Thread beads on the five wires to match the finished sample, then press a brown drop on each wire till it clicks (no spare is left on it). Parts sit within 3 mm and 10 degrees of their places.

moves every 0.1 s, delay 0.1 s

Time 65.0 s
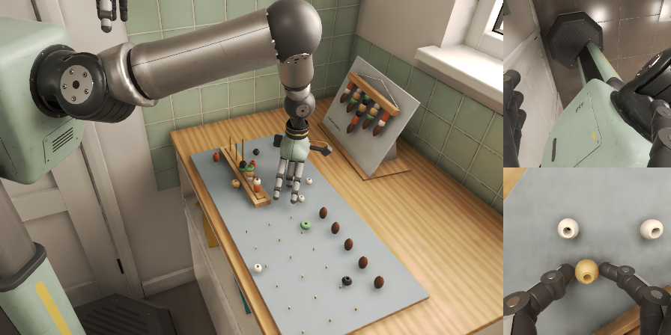C538 R530674456499600496471496404023t500479645i523601631m500519646r477602629e515551404 L430560447490598481523484404126t500576645i523426647m500426647r477426647e355499462

R499495500i500494505m500487497r500494505
R499491500i500494504r500494505
R498485499i500496503r500494505
R498479499500501500500i500497502m500489496r500493505
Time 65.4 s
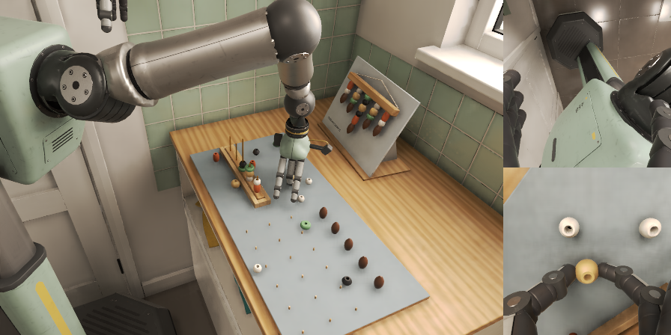C538 R530672456499600497471496404019t500481644i523593637m500517646r477596634e515550403 L430560447490598481523484404126t500576645i523426647m500426647r477426647e355499462

R495472500500508500500i500495503r500493505
R490468500500515500500i500497502
R482466503500518500500i500497502r500495503
R474466505500519500500i500496502r500497502
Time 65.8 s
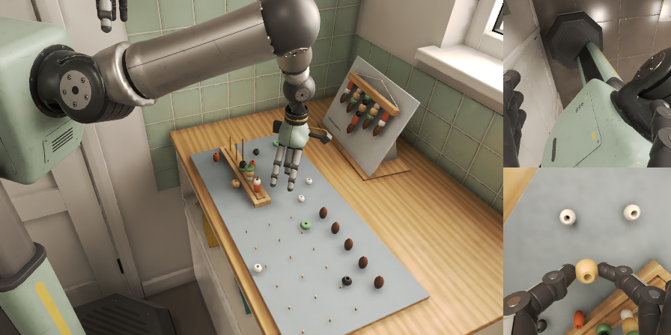C538 R528661456499600497461497408019t500480644i523588640m500517646r477589640e513546398 L430560447490598481523484404126t500576645i523426647m500426647r477426647e355499462

R467468506500520500500i500498501
R464472507500519500500i500498501r500498501
R462474508499519500500i500497501r500499500
R462476508499519500500
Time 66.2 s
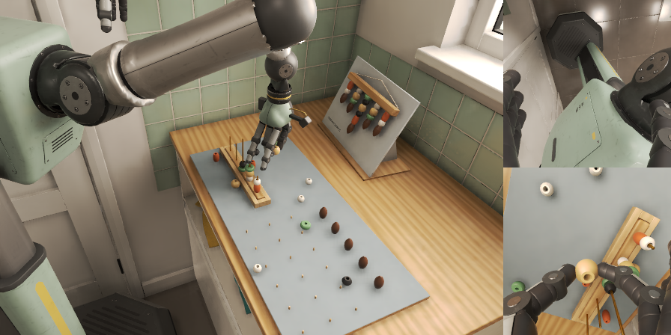C538 R518649459498600498439497421019t500480644i523585642m500517646r477587642e511542395 L430560447490598481523484404126t500576645i523426647m500426647r477426647e355499462

R463478507500519500500i500497501r500498501
R465480507500520501500i500496502r500496502
R472484506500520501500
R480489504500518501500
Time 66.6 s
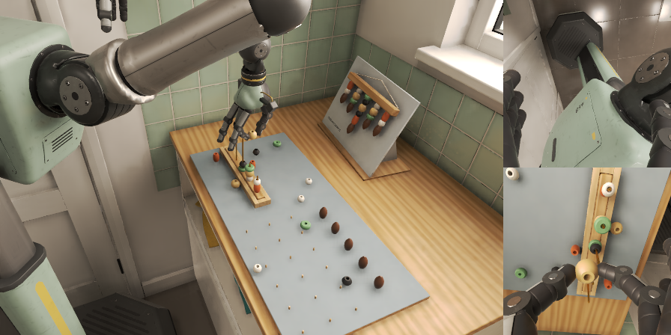C538 R500638463498600498417497445019t500480644i523581644m500517646r477584643e509537397 L430560447490598481523484404126t500576645i523426647m500426647r477426647e355499462

R489494502500511500500i500498501r500498501
hold
hold
R499499499
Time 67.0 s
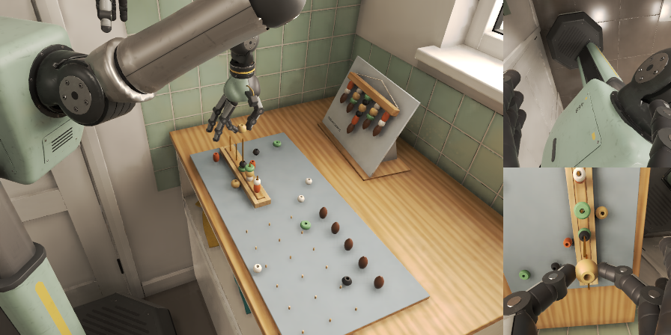C538 R495636465498600498408497460019t500480644i523578645m500517646r477581644e508535398 L430560447490598481523484404126t500576645i523426647m500426647r477426647e355499462

R499499499501500501500
R499504499500500503500
R500508499499500504500
R500510500
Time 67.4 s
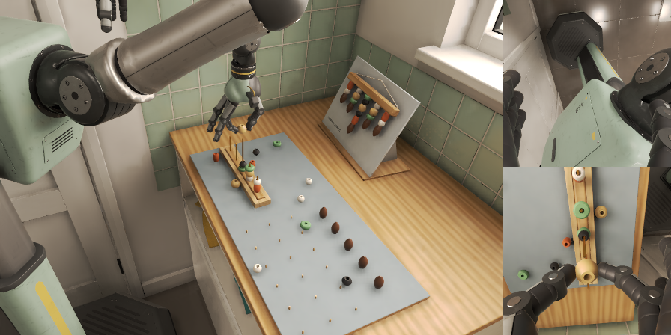C538 R495636464495600498408495460019t500480644i523578645m500517646r477580644e508536397 L430560446490598481523484404126t500576645i523426647m500426647r477426647e355499462

R499509500
R498508499
R498509499
R499514499
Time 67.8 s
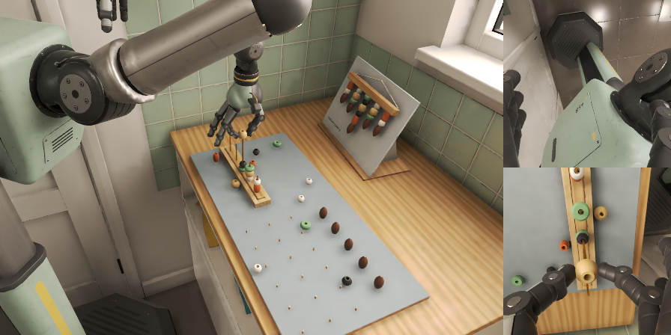C538 R495641465493600497409493460019t500480644i523578645m500517646r477580644e510538399 L430560447490598481523484404126t500576645i523426647m500426647r477426647e355499462

R499520500
R499527500
R499531500
R498528499
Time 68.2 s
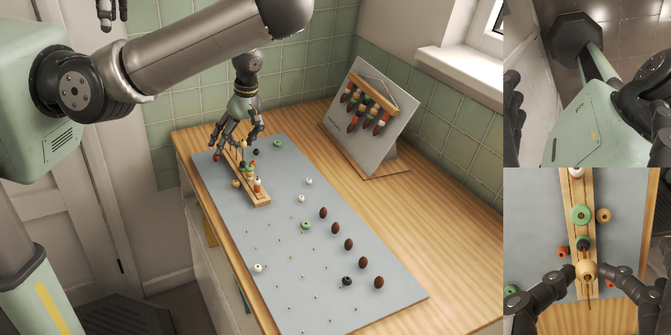C538 R496650465493600497409492460019t500480644i523578645m500517646r477580644e511541403 L430560446490598481523484404126t500576645i523426647m500426647r477426647e355499462

R498522499
R499511500
R498503500
hold
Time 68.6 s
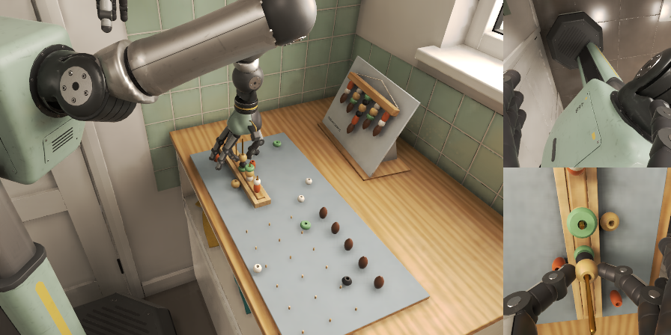C538 R496660464493600497408492460019t500480644i523578645m500517646r477580644e513545407 L430560447490598481523484404126t500576645i523426647m500426647r477426647e355499462

hold
R499499500t500505499m500491497r500499500
R499500500t500502500m500497499
Rt500499500m500501500r500501500
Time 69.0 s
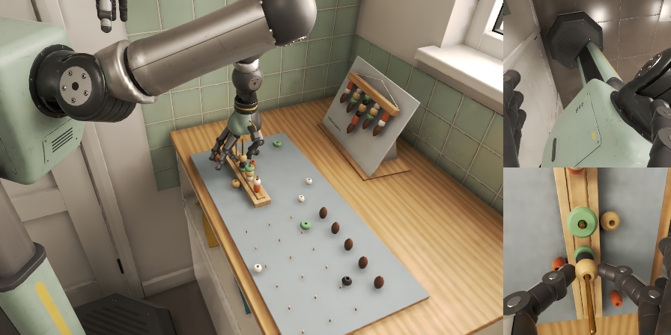C538 R495660464493600497408493460019t500480644i523578645m500517646r477580644e513545407 L430560446490598481523484404126t500576645i523426647m500426647r477426647e355499462

R499500499r500501500
R499500499m500501500
R498500499t500499500m500501500
R498499499t500497500m500503500
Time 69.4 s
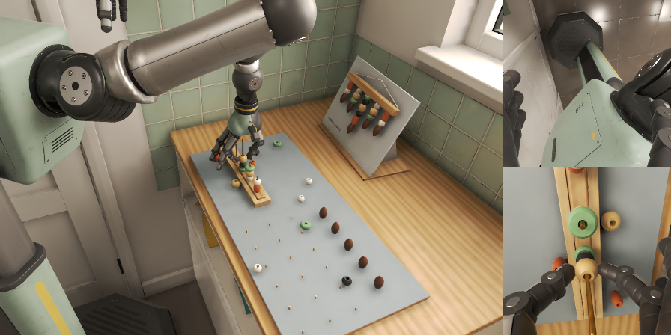C538 R496660465493600498408493460022t500479645i523578645m500519646r477581644e513545407 L430560447490598481523484404126t500576645i523426647m500426647r477426647e355499462

R499497499500501500500t500492500i500508496m500507500r500507496
R499492500501507499500t500490500i500514492m500510500r500512493
R499488501501514498500t500492500i500519488r500516489
R500482503501517498500i500513491r500514490
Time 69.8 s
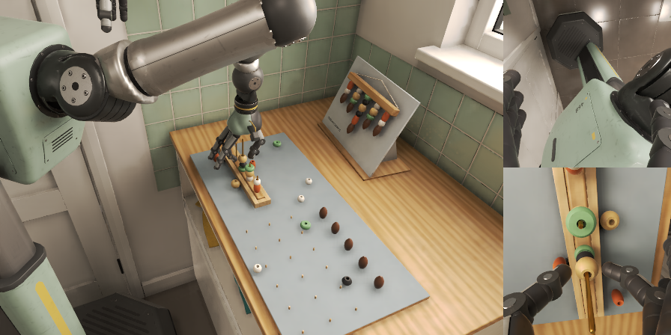C538 R496660465493600498408493462031t500475645i523582644m500523646r477584643e513545406 L430560447490598481523484404126t500576645i523426647m500426647r477426647e355499462

R501477507500518498500i500511492r500510492
R504475515500518498500i500507494r500507495
R506476522500518498500
R508481527500518498500
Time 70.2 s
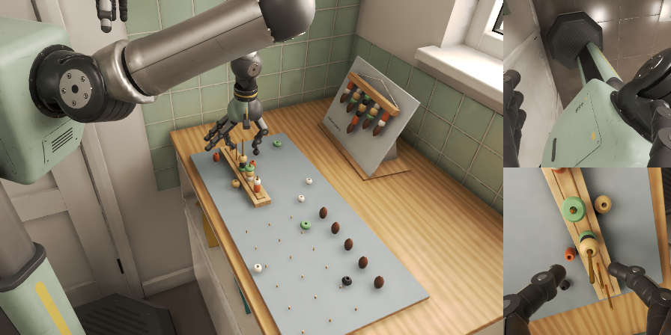C538 R497651468496600500401496490043t500468645i523601631m500529646r477601631e512542405 L430560446490598481523484404126t500576645i523426647m500426647r477426647e355499462

R509487529500518498500i500504496r500501499
R509494529500518498500i500504496
R508501527500517498500
R507510522500517498500
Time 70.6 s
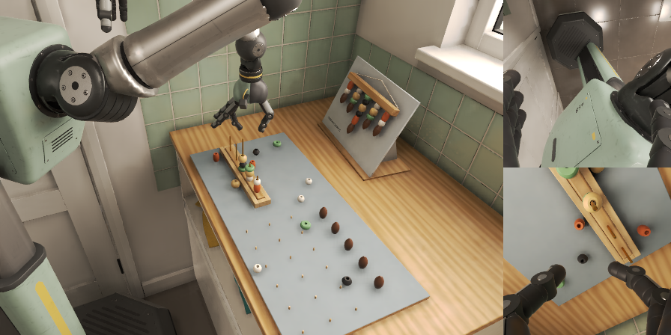C538 R501645481499600500402499518043t500468645i523599633m500530646r477601631e508537415 L430560447490598481523484404126t500576645i523426647m500426647r477426647e355499462

R505518518500518498500
R503525513500518498500
R502530510500518498500i500504496
R501529505500517498500
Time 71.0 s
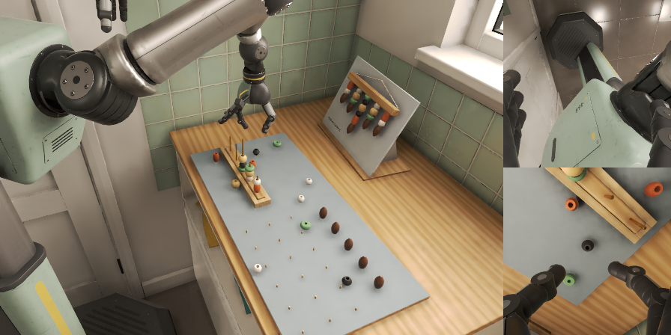C538 R505653489502600499410502543043t500468645i523598633m500530646r477601630e507540427 L430560447490598481523484404126t500576645i523426647m500426647r477426647e355499462

R500526502499517498500
R499520501499518499500
R498514500499517499500i500504496
R498507500500510499500i500506494
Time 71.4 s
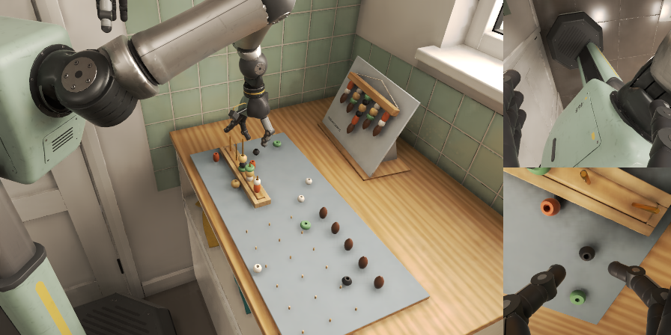C538 R505665491504600496425506566043t500468645i523598633m500530646r477601630e508546435 L430560447490598481523484404126t500576645i523426647m500426647r477426647e355499462

hold
hold
R499498499i500504496
hold
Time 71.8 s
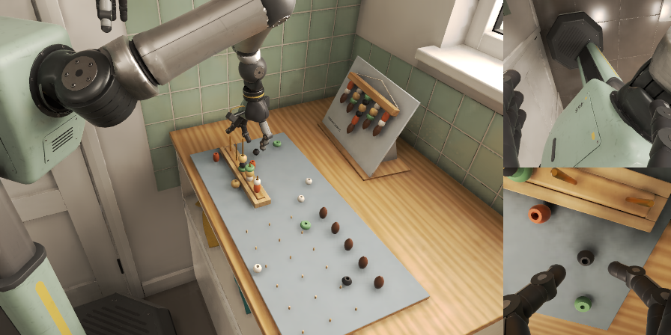C538 R505667491504600495431506572043t500468645i523599632m500530646r477601630e508548436 L430560447490598481523484404126t500576645i523426647m500426647r477426647e355499462

hold
R499508498t500503500m500497500
R500517497t500507500m500494500
R500518498t500510500i500504496m500490500
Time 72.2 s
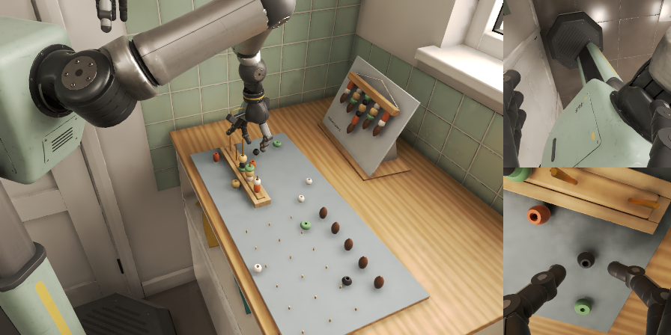C538 R505669490504600495431506572041t500469645i523598633m500528646r477601630e508548436 L430560446490598481523484404126t500576645i523426647m500426647r477426647e355499462

R499513500t500512500m500489500
R498507500t500511500m500489500
Rt500503499i500504497m500496499r500501499
Rt500506498i500501499m500491497r500498502
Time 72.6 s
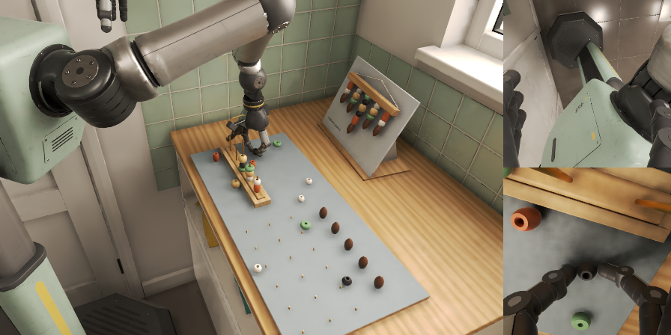C538 R505674491504600496431506572019t500481645i523598633m500518646r477601630e508551438 L430560447490598481523484404126t500576645i523426647m500426647r477426647e355499462

Rt500508497i500497502m500487495r500494505
R500497498i500494505m500488497r500492506
R500491498i500494505r500492506
R499484499i500493505m500490497r500493505
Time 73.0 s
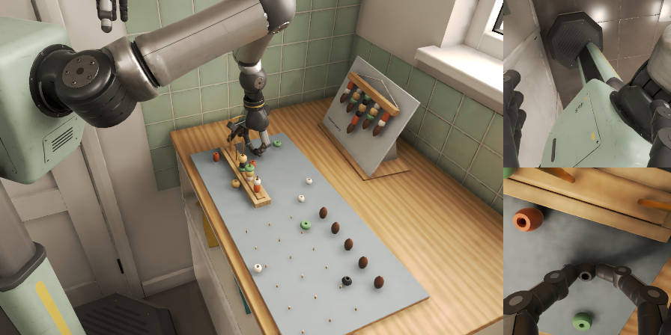C538 R505673490504600495431506572015t500482644i523596635m500515645r477594636e508551438 L430560447490598481523484404126t500576645i523426647m500426647r477426647e355499462

R498479499500499500500r500493504
R498476499500493500500i500496503r500494504
R498474498500486500500i500495503r500494503
R498470497500482499500r500494503
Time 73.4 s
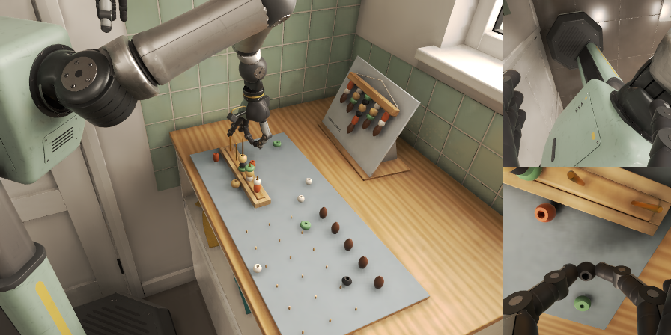C538 R505665490504600496426506567015t500482644i523590639m500515646r477587641e508547435 L430560446490598481523484404126t500576645i523426647m500426647r477426647e355499462

R497467495499482499500i500498501r500496502
R496465493499482500500i500498501r500496502e498484483
R495465490500482500500i500497501r500496502e499485479
R494467486500483500500
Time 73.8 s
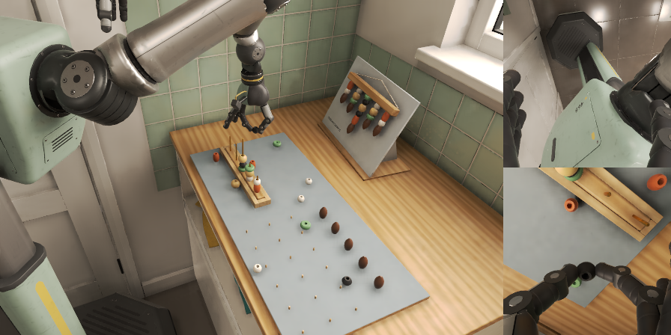C538 R504651488505600497410506544015t500482644i523586642m500515646r477581644e507539428 L430560447490598481523484404126t500576645i523426647m500426647r477426647e355499462

R493469483499483500500i500497502r500497501
R492472479499482500500i500495502
R490474477500482499500
R489477474500483499500i500498501
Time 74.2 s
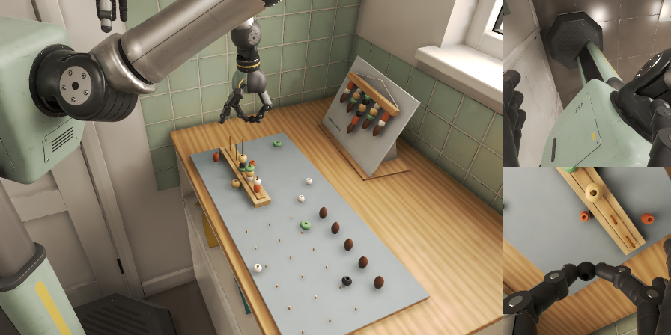C538 R502639482506600499403506522015t500482644i523582644m500515646r477578645e506533417 L430560447490598481523484404126t500576645i523426647m500426647r477426647e355499462

R489481473499483500500i500499500
R489487474499482500500
R489494476499482500500
R492502481499483500500
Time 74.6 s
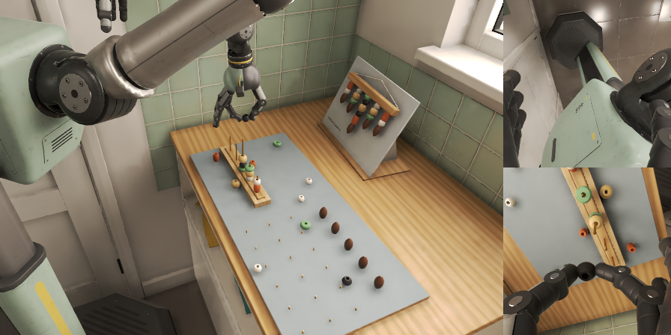C538 R497631471506600501400506495015t500482644i523578645m500515646r477578645e506531403 L430560446490598481523484404126t500576645i523426647m500426647r477426647e355499462

R494507487499483500500
R496510492499482500500
R497511496499483500500
R498507499500490500500
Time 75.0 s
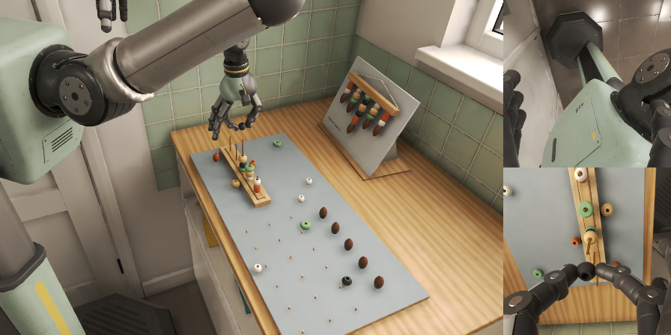C538 R495635464506600502406506465015t500482644i523578645m500515646r477578645e507534397 L430560447490598481523484404126t500576645i523426647m500426647r477426647e355499462

hold
hold
hold
hold
R499504499502500498500
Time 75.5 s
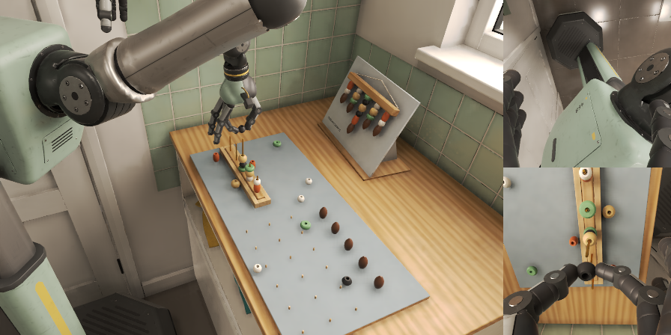C538 R495636465506600502409506460015t500482644i523578645m500515646r477578645e508535397 L430560446490598481523484404126t500576645i523426647m500426647r477426647e355499462

R500509498503500497500
R499510498502500498500
R499509499
R499508500
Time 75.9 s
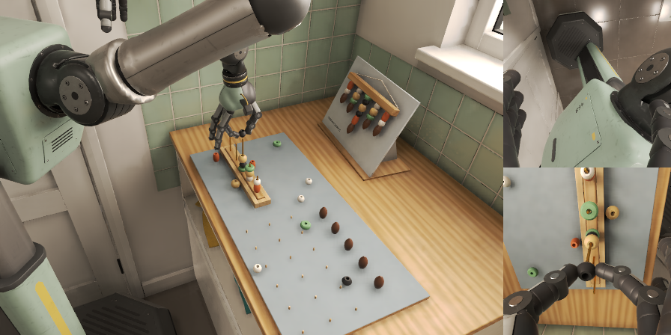C538 R495640464508600505409509460015t500482644i523578645m500515646r477578645e509537397 L430560446490598481523484404126t500576645i523426647m500426647r477426647e355499462

R498509500
R498516500
R499524499
R499527500
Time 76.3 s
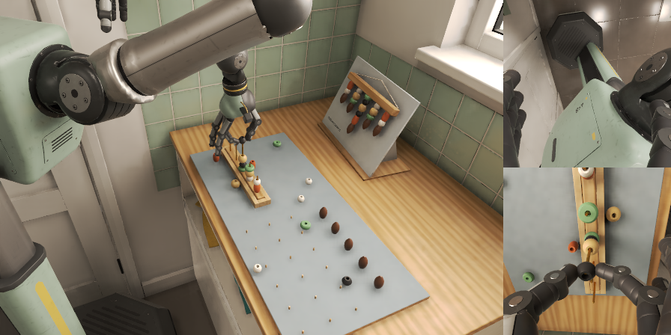C538 R495646464508600505409510460015t500482644i523578645m500515646r477578645e510539399 L430560446490598481523484404126t500576645i523426647m500426647r477426647e355499462

R499525500
R498514499
R498504499
hold
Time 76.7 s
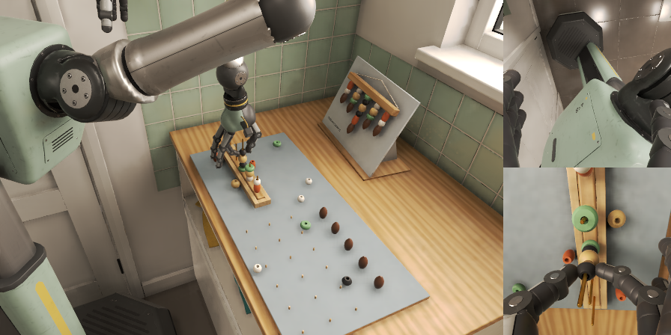C538 R495655464508600505409510460015t500482644i523578645m500515646r477578645e512542404 L430560447490598481523484404126t500576645i523426647m500426647r477426647e355499462

hold
Rt500505498m500492497
R499500500t500502499m500497499
Rt500499500m500501500
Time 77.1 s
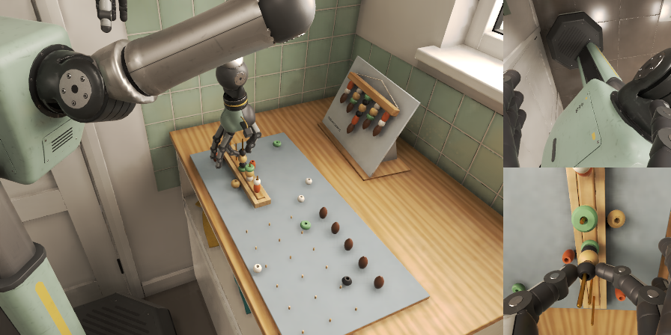C538 R495655464508600505409510460016t500482644i523578645m500515646r477578645e512543403 L430560446490598481523484404126t500576645i523426647m500426647r477426647e355499462

R498500500
R498500500t500499500m500501500
Rt500499500m500501500
R499499499t500497500m500503500
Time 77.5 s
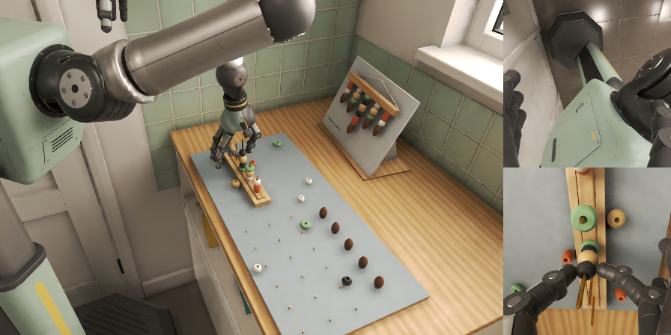C538 R495656464508600505409510460019t500480644i523578645m500517646r477578645e512543404 L430560447490598481523484404126t500576645i523426647m500426647r477426647e355499462

R499497499500501500500t500492500i500508496m500507500r500508496
R498494500500507500500t500490500i500514493m500510500r500516491
R497491501500515501500i500514492r500517490
R494487503499518502500i500513491r500516490
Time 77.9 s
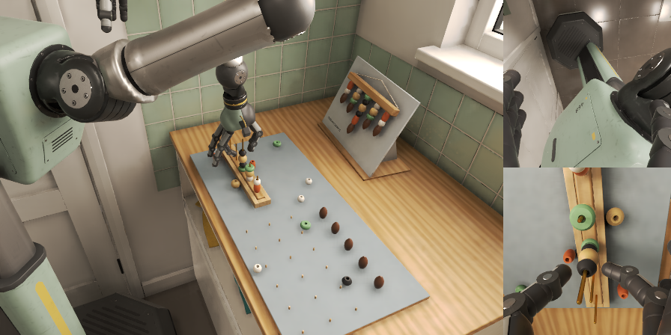C538 R495655464508600504407509464030t500475645i523585642m500523646r477584642e512542404 L430560446490598481523484404126t500576645i523426647m500426647r477426647e355499462

R491484506499518502500i500512491r500510493
R486484510500518501500r500507494
R483484514500518501500
R480486516500519502500i500503498
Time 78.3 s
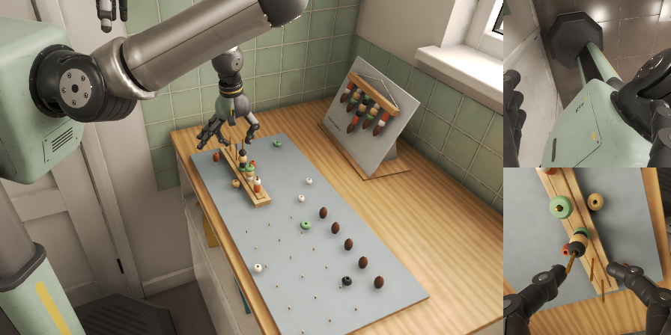C538 R491648468507600501400507494040t500470645i523600631m500528646r477600631e510538408 L430560446490598481523484404126t500576645i523426647m500426647r477426647e355499462

R478489517500519502500
R478493517500518502500r500502498
R480498516500518502500
R483505513501518502500r500502498
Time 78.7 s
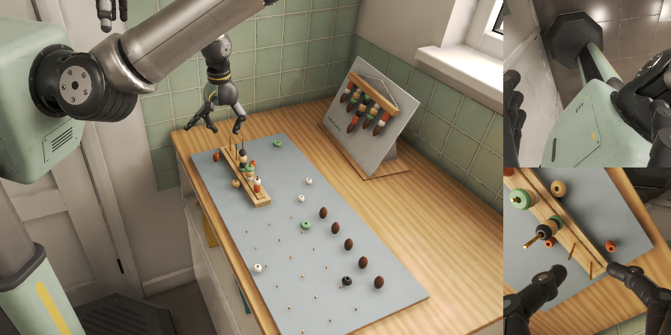C538 R482644476504600499403504522040t500470645i523602630m500528646r477597634e506533418 L430560447490598481523484404126t500576645i523426647m500426647r477426647e355499462

R485511511501518502500
R488517509501518502500
R490522507501518502500
R492526505502519502500
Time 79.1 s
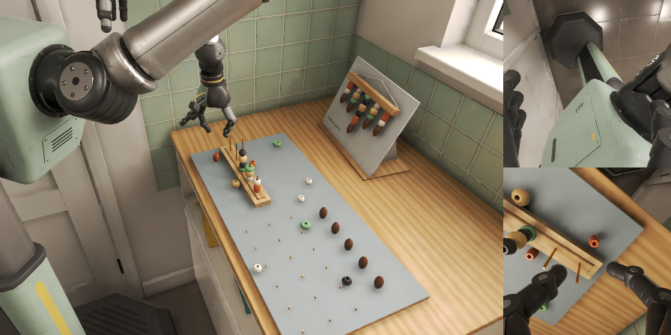C538 R477650481501600499412502548040t500470645i523601630m500528646r477596635e504534427 L430560446490598481523484404126t500576645i523426647m500426647r477426647e355499462

R494526503502518502500e507521511
R496523501501518502500
R498518500502518502500
R499514500502518501500
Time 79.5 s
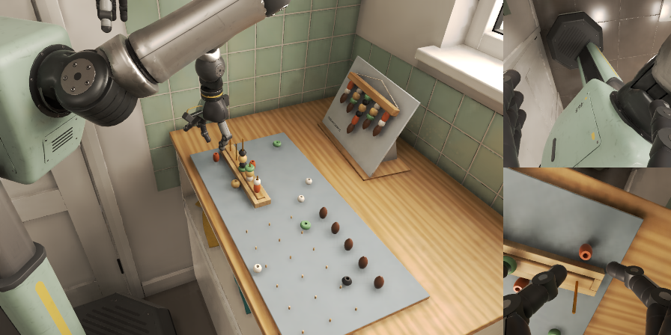C538 R475661482499600500429499571040t500470645i523601630m500528646r477595635e507542432 L430560447490598481523484404126t500576645i523426647m500426647r477426647e355499462

R499511499502517501500
R498506499501511501500
hold
hold
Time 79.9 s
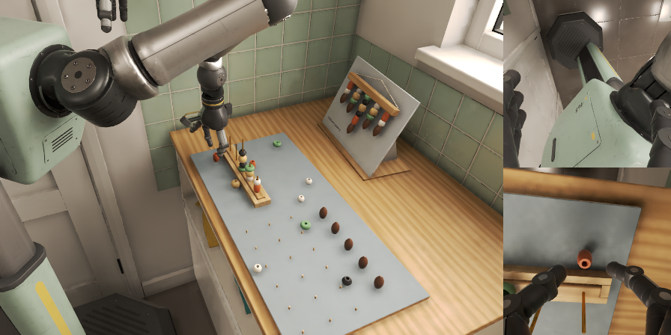C538 R475665482498600503445497583040t500470645i523601630m500528646r477595635e508546432 L430560446490598481523484404126t500576645i523426647m500426647r477426647e355499462

R498508499t500501500m500499500r500507494
R498517498t500504500m500496500
R499517498t500508500m500492500
R499513500t500511500m500490500
